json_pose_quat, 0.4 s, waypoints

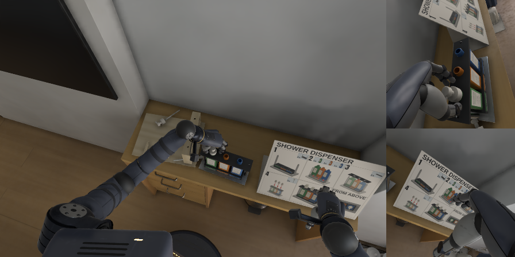R 430 -350 1143, 0 0 -100, 100 0 0, 96, tips 15 -12 123, 21 106 124, 4 106 125, -13 107 122, -28 104 102. L 545 40 988, 0 1 -100, -52 85 1, 44, tips 15 -18 124, 24 -76 125, 6 -77 126, -10 -41 64, -22 -40 57. Base. Camera 157 -108 1995, 40 24 -89, 42 -90 -6
{"right": {"position": [0.430, -0.350, 1.143], "rotation": [0.000, 0.707, 0.707, 0.000], "gripper": 0.096, "thumb": [0.015, -0.012, 0.123], "index": [0.021, 0.106, 0.124], "middle": [0.004, 0.106, 0.125], "ring": [-0.013, 0.107, 0.122], "little": [-0.028, 0.104, 0.102]}, "left": {"position": [0.545, 0.040, 0.988], "rotation": [0.003, -0.270, 0.963, 0.007], "gripper": 0.044, "thumb": [0.015, -0.018, 0.124], "index": [0.024, -0.076, 0.125], "middle": [0.006, -0.077, 0.126], "ring": [-0.010, -0.041, 0.064], "little": [-0.022, -0.040, 0.057]}, "base": [0.000, 0.000, 0.000]}

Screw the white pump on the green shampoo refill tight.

{"left": {"rotation": [0.000, 0.112, 0.994, 0.003], "thumb": [0.015, -0.017, 0.124], "index": [0.024, -0.075, 0.125], "ring": [-0.010, -0.041, 0.066], "little": [-0.022, -0.040, 0.059]}}
